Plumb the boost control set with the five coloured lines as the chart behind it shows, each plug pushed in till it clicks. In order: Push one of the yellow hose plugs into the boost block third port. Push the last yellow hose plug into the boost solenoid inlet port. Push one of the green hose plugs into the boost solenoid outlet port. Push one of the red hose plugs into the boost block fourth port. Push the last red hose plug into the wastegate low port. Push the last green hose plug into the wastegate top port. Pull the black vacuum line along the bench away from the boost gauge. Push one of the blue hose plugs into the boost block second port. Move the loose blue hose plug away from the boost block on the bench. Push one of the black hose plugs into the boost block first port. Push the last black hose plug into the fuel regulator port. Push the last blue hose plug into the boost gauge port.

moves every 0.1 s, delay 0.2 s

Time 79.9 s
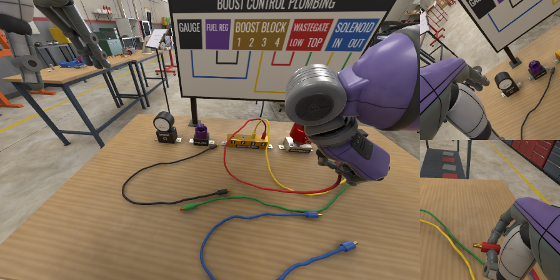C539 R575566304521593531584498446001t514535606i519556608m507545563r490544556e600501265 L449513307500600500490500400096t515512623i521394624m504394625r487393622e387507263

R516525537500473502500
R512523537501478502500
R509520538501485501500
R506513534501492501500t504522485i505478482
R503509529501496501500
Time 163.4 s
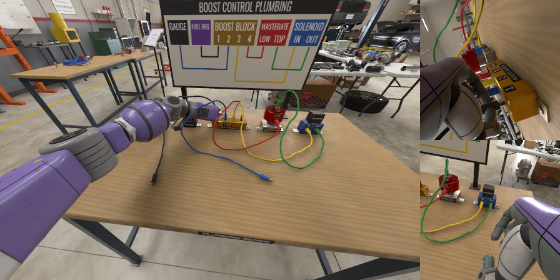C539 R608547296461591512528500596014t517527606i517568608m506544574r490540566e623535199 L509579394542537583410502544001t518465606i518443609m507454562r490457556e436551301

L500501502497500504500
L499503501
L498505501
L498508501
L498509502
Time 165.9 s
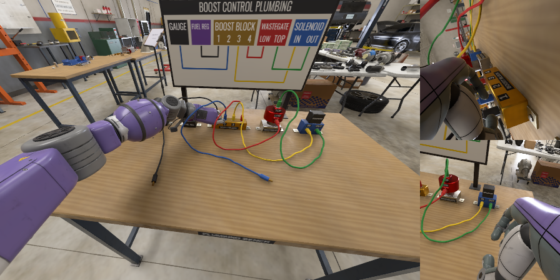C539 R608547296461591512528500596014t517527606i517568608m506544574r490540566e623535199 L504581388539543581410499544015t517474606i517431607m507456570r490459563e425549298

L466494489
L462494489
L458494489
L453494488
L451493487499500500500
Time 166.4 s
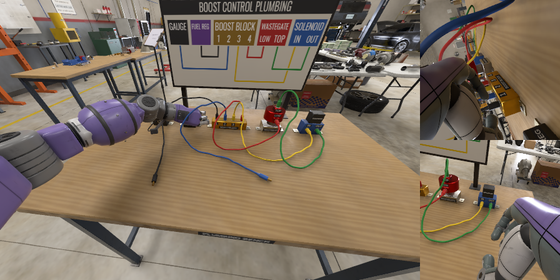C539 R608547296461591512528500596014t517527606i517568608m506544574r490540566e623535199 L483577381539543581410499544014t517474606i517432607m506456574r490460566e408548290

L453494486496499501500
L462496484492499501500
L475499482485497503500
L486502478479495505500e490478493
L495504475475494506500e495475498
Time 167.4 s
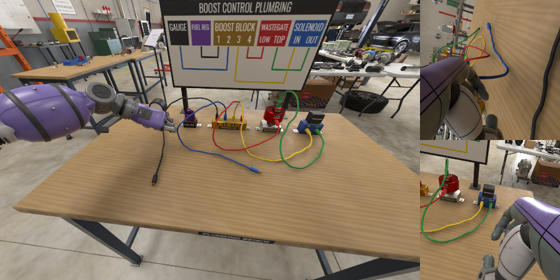C539 R608548296461591512528500596014t517527606i517568608m506544574r490540566e623536199 L459580357522584549405508529014t517474606i517432607m506456574r490460566e393534279

L498510467471494506500
L499510469472494506500
L499510470473494507500
L499510471472493507500
L498509475473493506500
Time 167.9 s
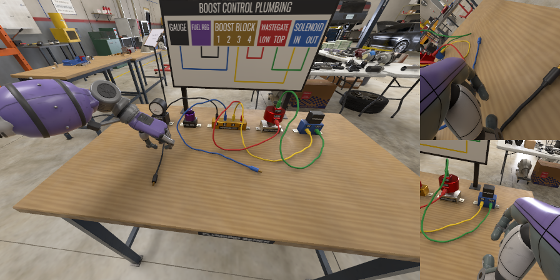C539 R608548296461591512528500596014t517527606i517568608m506544574r490540566e623536199 L458586338508600502401507513014t517474606i517432607m506456574r490460566e395531281

L499509480476495505500
L499507486482496504500
L500504492488497503500
L500501496494499501500
hold
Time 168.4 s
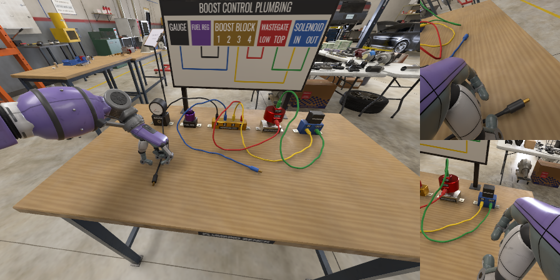C539 R608548296461591512528500596014t517527606i517568608m506544574r490540566e623536199 L457590325500592462400500501014t517474606i517432607m506456574r490460566e399533284

hold
hold
L500502493501497500500
L500505486501495500500
L499509483501494500500e485497485
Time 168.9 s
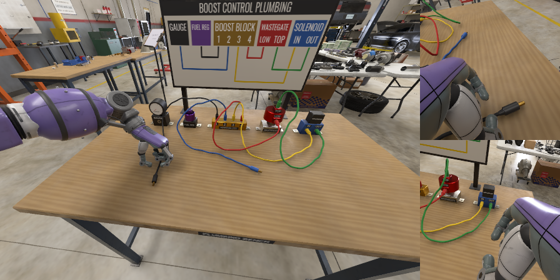C539 R608548296461591512528500596014t517527606i517568608m506544574r490540566e623536199 L457590323500591459400500499014t517474606i517432607m506456574r490460566e398533283

L500512484501495500500e487498486
L501511489500497500500e492501491
L500510495e498505498
L500507499
L500504500
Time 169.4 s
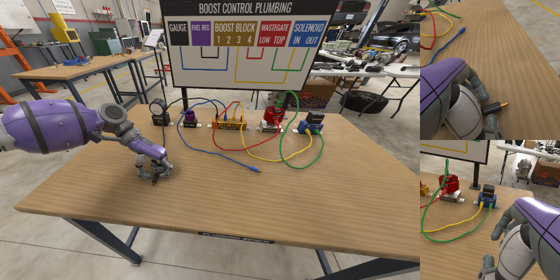C539 R608548296461591512528500596014t517527606i517568608m506544574r490540566e623536199 L457596317503591459400500492014t517474606i517432607m506456574r490460566e393533278

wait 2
Lt500496500i500505500
L500501500
hold
Lt500497500i501504500
Li501504501
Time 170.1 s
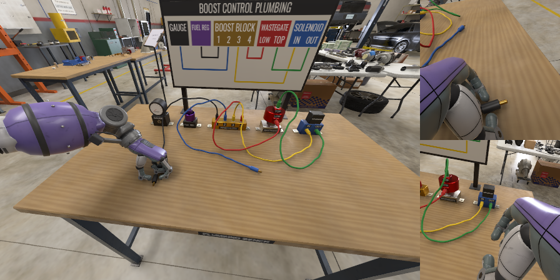C539 R608548296461591512528500596014t517527606i517568608m506544574r490540566e623536199 L457596317503591460400500492009t518471606i518436607m507456574r490460566e393534278

Li501504501
Lt500497500i500505500
Lt500497500i500505500
Lt500501500i500501499
Lt501492496i502508495m500500499r500500499
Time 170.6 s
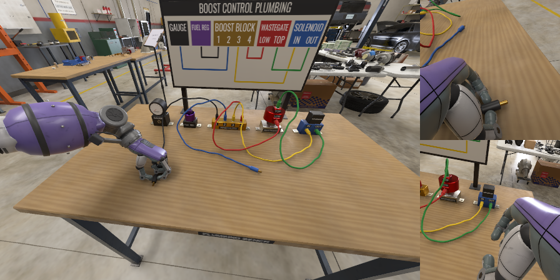C539 R608548296461591512528500596014t517527606i517568608m506544574r490540566e623536199 L457596317503591460400500492004t518468606i519442608m507456574r490460566e393534278

Lt502483490i503515489m500500497r500500497
Lt503477487i504520486
Lt502483491i503516490m500500497r500500497
Lt501488494i502513493m500500497r500500497
Lt501492496i502508496m500500497
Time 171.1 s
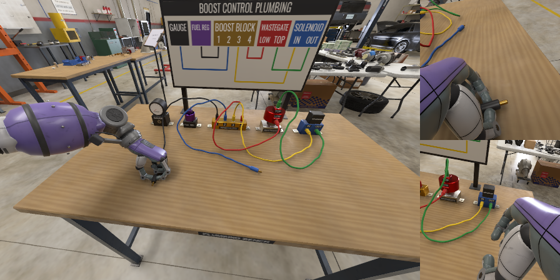C539 R608548296461591512528500596014t517527606i517568608m506544574r490540566e623536199 L457597317503591459400500492001t518465605i519443606m507456571r490460563e393534278

L500499500m500500497r500500497
L500495501m500500497
L501488502502500500500m500500497r500499497
L502476508507501499500
L504465515513502499500i500509495m500500497r500499498
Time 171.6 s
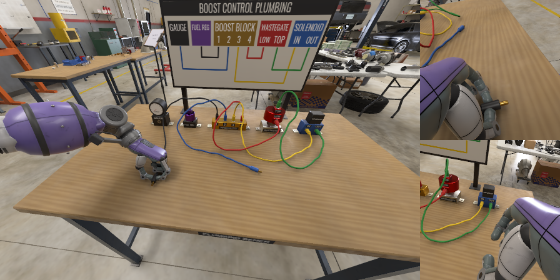C539 R608548296461591512528500596014t517527606i517568608m506544574r490540566e623536199 L457595317503592460400500492001t518465605i520443607m507456566r490459559e393533278

L507458524519503498500
L509455532525504497500
L510458539527504497500m500499499r500499499
L511463542526504498500t501491495i501510494
L512467545526505497500t501492496i501509496e511488510
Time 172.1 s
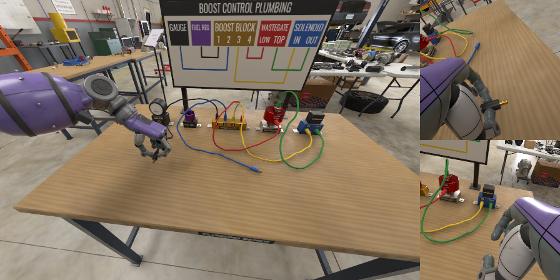C539 R608548296461591512528500596014t517527606i517568608m506544574r490540566e623536199 L460575330505600492400505498001t518465605i519443607m507456563r490458556e392526277

L513470548527505497500t502490494i502511494
L513476550528504497500t502487493i503513493
L513480553529504497500t502485491i502515490
L513486555530505497500t502483490i502517489
L514492555530505497500t502481488i504519487
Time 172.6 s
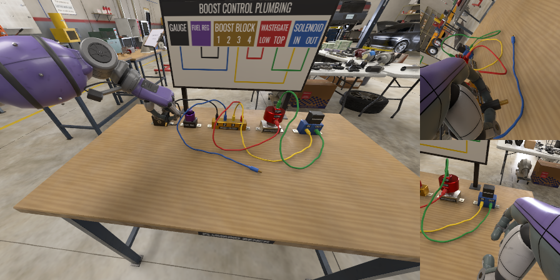C539 R608548296461591512528500596014t517527606i517568608m506544574r490540566e623536199 L467559358512591540401508510001t518465605i518443607m507455562r490457556e400523284

L514500554531505497500t502480487i504520486
L513507553533505497500t503478487i504522486
L511516546531505496500
L509522539528504497500
L506525527521502498500
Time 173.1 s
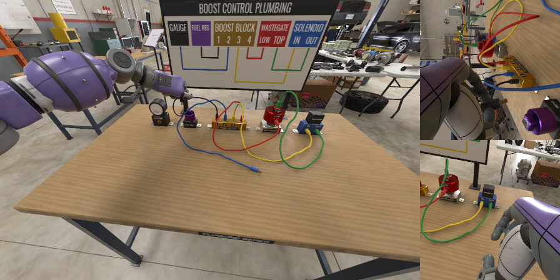C539 R608548296461591512529500596014t517527606i517568608m506544574r490540566e623536199 L475555388522555580403504524001t518465605i519443607m507455562r490457556e410536293

L504523515513501498500
L501516506506500499500t503479487i505520486r500499500
L500510502t502483490i503517489m500499499r500499499
L500504500t501486493i503514492
Lt501489495i502512494
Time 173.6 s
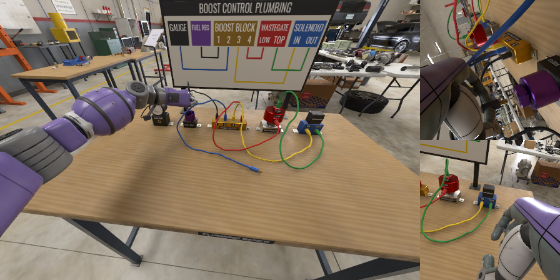C539 R608548296461591512528500596014t517527606i517568608m506544574r490540566e623536199 L478565399527532591404500528001t518465606i518443608m507455562r490457556e417548295

L500501500
Lm500500501
hold
hold
L500502498500500499500
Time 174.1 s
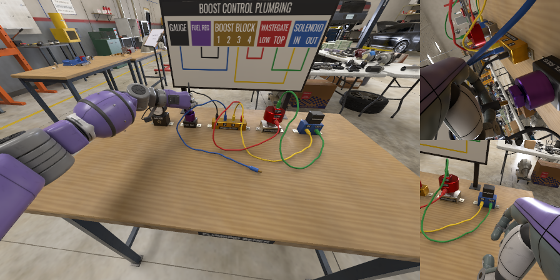C539 R608548296461591512528500596014t517527606i517568608m506544574r490540566e623536199 L478565399527532591404500528002t517466606i519443609m507454562r490456555e417549295

L500504497499500497500
L499505498
L499504500
hold
L500502500
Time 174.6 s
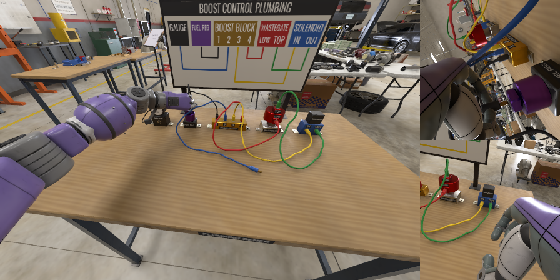C539 R608548296461591512528500596014t517527606i517568608m506544574r490540566e623536199 L478567398527532591404503528002t517466606i519443609m507454562r490456555e416550294

L499502499
Lt501487494i502514492r500500501
Lt502488494i502513493
L500502501t502487494i502514492
Lt502485492i502516490
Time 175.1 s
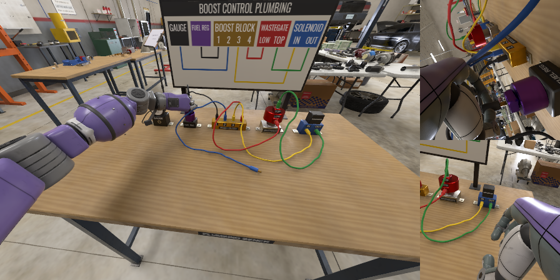C539 R608548296461591512528500596014t517527606i517568608m506544574r490540566e623536199 L477568398527532591404503528002t517466606i520443609m507454562r490456555e416551294

Lt502482490i503518488
Lt503480488i504520486
Lt504478486i505521484
Lt504476485i505523483
L500501501497500500500
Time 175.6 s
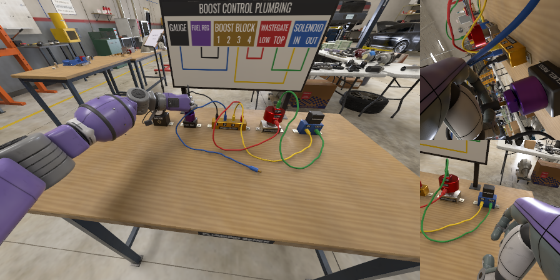C539 R608548296461591512528500596014t517527606i517568608m506544574r490540566e623536199 L477568398527532591404503528001t517465606i519443608m507454562r490456556e416551294

L499501502494500501500
L499503502495500501500t504478486i505521485
L498505501t504476485i505523483
L498507500
L498509501
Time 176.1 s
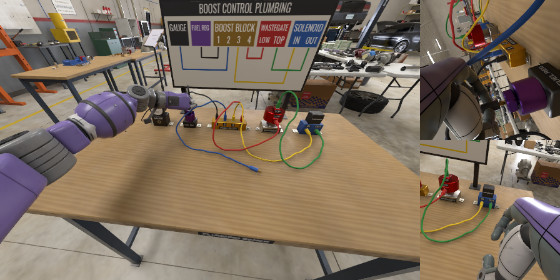C539 R608548296461591512528500596014t517527606i517568608m506544574r490540566e623536199 L477568399527537589404504528001t517465606i518443608m507454562r490456556e417549295

L497510501
L497511501
L497512501
L497514501
L497514502
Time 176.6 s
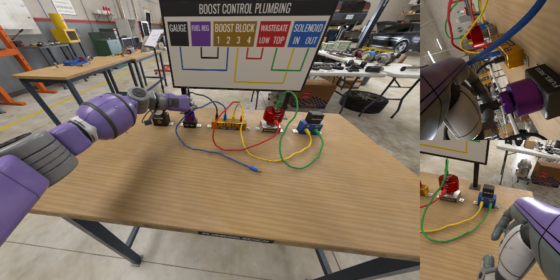C539 R608548296461591512528500596014t517527606i517568608m506544574r490540566e623536199 L477570399527537589404505528001t515464606i519443608m507454562r490456556e418550295

hold
hold
hold
hold
hold
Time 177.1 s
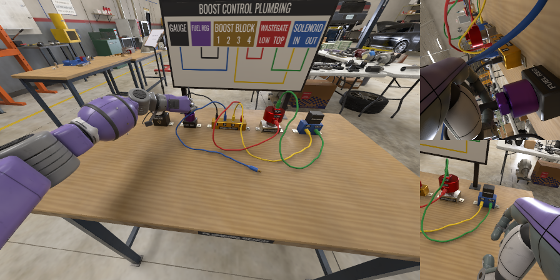C539 R608548296461591512528500596014t517527606i517568608m506544574r490540566e623536199 L477571399527537589404505528001t515464606i519443608m507454562r490456556e418551295

hold
L498507501t506478486i505523484
L499505500t504485492i503515490m500501503r500502503
L499504500t503499498i500500497m500502507r500503506
Lt502508501i499490499m500502511r500504508
L499504499t502510501i499490499m500501508r500502507
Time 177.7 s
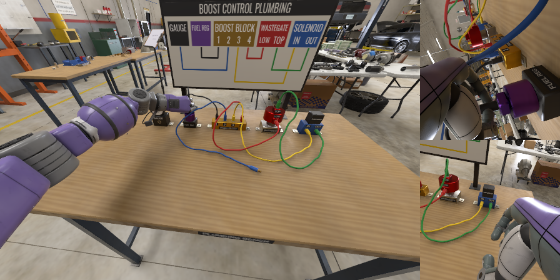C539 R608548296461591512528500596014t517527606i517568608m506544574r490540566e623536199 L477571399527537589404505527001t515465606i518442608m507456566r490458559e418550295

L500501498t501511502i499490500m500500505r500500505
L499498495t500504500i499496500
L498497491t500500499i500500501
L495494486t500498500
L493491481t500499500
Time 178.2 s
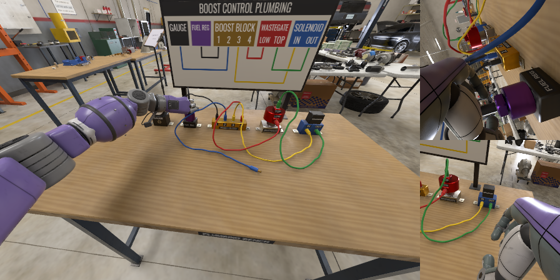C539 R608548296461591512528500596014t517527606i517568608m506544574r490540566e623536199 L476571396527538589404504527016t517475606i517431607m507457574r490460566e415550293

L491485479
L490479479
L490474477
L491471473499501499500
L496474465497501496500
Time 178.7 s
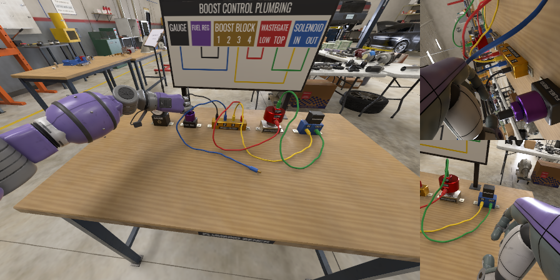C539 R608548296461591512528500596014t517527606i517568608m506544574r490540566e623536199 L471561384527537589404504527015t517474606i517432608m507457574r490460566e402545285

L502479458495501491500
L511490453492501485500
L517499452489501480500
L522505452485500477500
L523508456483499477500
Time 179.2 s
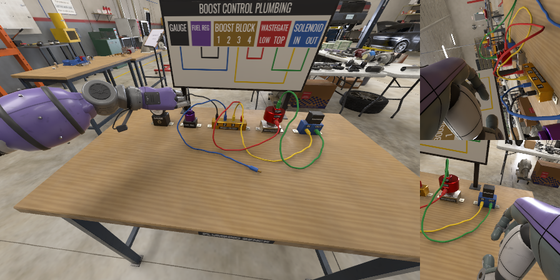C539 R608548296461591512528500596014t517527606i517568608m506544574r490540566e623536199 L475554362536541584407527526015t517474606i517432608m507457574r490460566e389542273

L525511460481498478500
L525511464480497481500
L526512467479497483500
L526513470477496484500
L527514475476495487500
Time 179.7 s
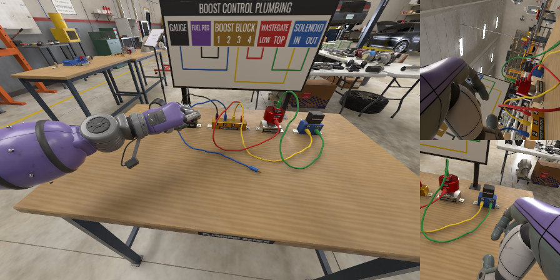C539 R608548296461591512528500596014t517527606i517568608m506544574r490540566e623536199 L489560340550552569425566504015t517474606i517432608m507457574r490460566e386546267

L528514479475494490500e509494516
L527516483474494493500e513494520
L528518486473494495500
L529518491472494497500
L529519495472494500500
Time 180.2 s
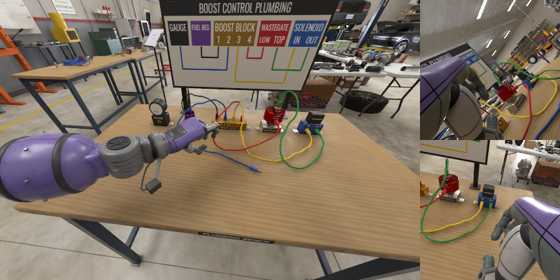C539 R608548296461591512528500596014t517527606i517568608m506544574r490540566e623536199 L504569329554571545439570463015t517474606i517432608m507457574r490460566e392544276

L529520498471494503500
L530521502471494505500e538478533
L530521506472494506500e541474531
L528521509474495507500e544473527
L526521510476496509500
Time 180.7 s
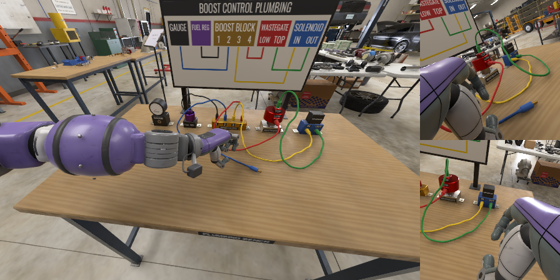C539 R608548296461591512528500596014t517527606i517568608m506544574r490540566e623536199 L519581327547588508443537426015t517474606i517432608m507457574r490460566e410534292

L525519511478496509500
L520514510483497507500
L512509506490498504500
L505504503495499502500
Le505497501
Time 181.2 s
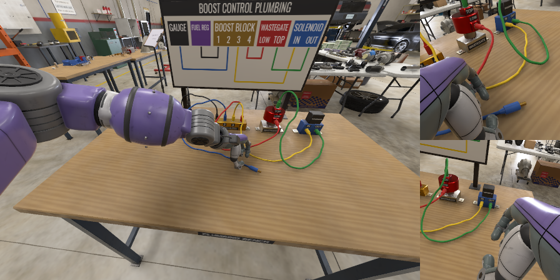C539 R608548296461591512528500596014t517527606i517568608m506544574r490540566e623536199 L530590331535591479445502416015t517474606i517432608m507457574r490460566e430524301

hold
hold
L505502496
L511504492
L514508490500501501500
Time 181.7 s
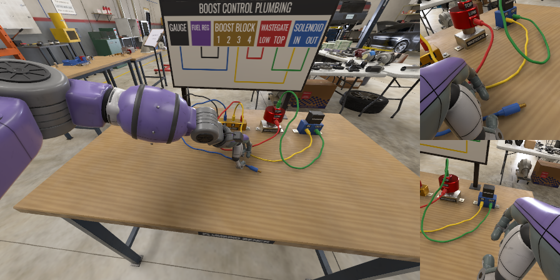C539 R608548296461591512528500596014t517527606i517568608m506544574r490540566e623536199 L531591331535591478446500416015t517474606i517432608m507457574r490460566e432523301

L513511491
L509511494
L504509497
L501507499
L500504500
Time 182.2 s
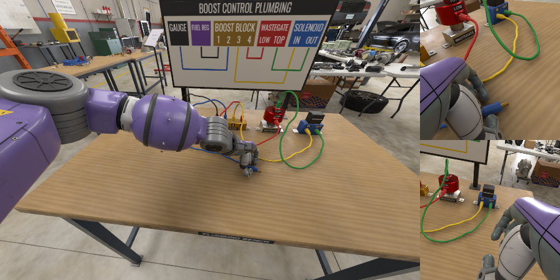C539 R608548296461591512528500596014t517527606i517568608m506544574r490540566e623536199 L537596327534591477445500417015t517474606i517432608m507457574r490460566e437527303

L500502500
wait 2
Lt500496500i500505500
hold
L500501500i500505500
Lt500497500i501505500
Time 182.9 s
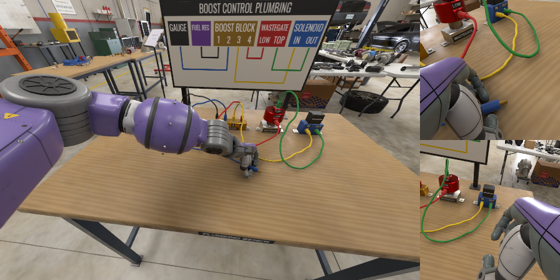C539 R608548296461591512528500596014t517527606i517568608m506544574r490540566e623536199 L537596327534591478445500417010t518472606i518436608m507457574r490460566e437528303

Li501505500
Lt500498500i501505500
Lt500497500i500505500
Lt500496500i499500500
Lt500493497i501507496m500500499r500500498
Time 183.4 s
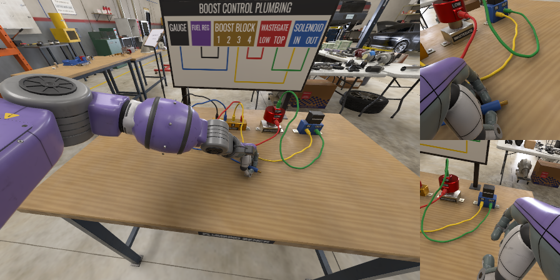C539 R608548296461591512528500596014t517527606i517568608m506544574r490540566e623536199 L537596327534591477445500417004t518468606i519442608m507457574r490460566e437528303

Lt501484491i503515490m500500497r500500497
Lt502482489i504519487
Lt502487492i503514491m500500497r500500497
Lt501490495i501512494m500500497r500500497
Lt501491496i502511495m500500497
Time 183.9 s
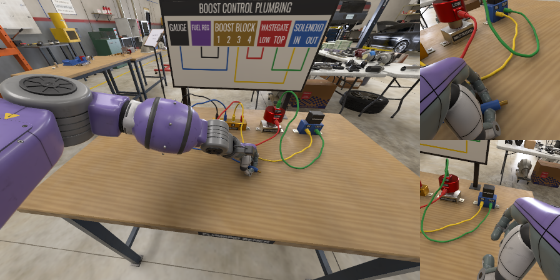C539 R608548296461591512528500596014t517527606i517568608m506544574r490540566e623536199 L537597327534591477445500416001t518466605i519443607m507457571r490460563e437528303

Lm500500497r500500497
Lt502489494i495511493m500500497
Lt503486492i498514491m500500497r500499497
Lt503484491i498516490m500500497
Lt504482489i499518488m500500497r500499498
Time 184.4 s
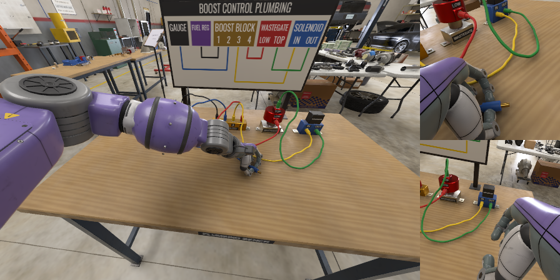C539 R608548296461591512528500596014t517527606i517568608m506544574r490540566e623536199 L537596327534591477445500417001t517466606i524444608m507456566r490459559e437528303

Lt503486493i502514492r500499498
Lt502490495i502510495m500499498
Lr500499499
Lt501489494i502511494m500499499r500499499
Lt501490495
